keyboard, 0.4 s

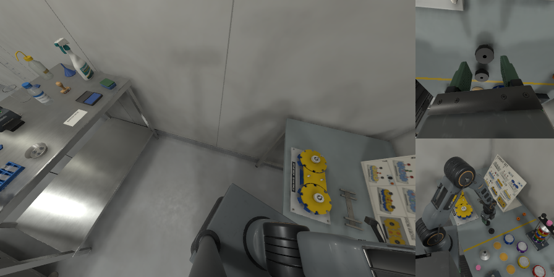R 571 683 -94, 0 100 0, 100 0 -6, 58. Base. Camera 1600, 0 86 52, 100 0 0

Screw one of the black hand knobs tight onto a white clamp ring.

> a1 f36 w1
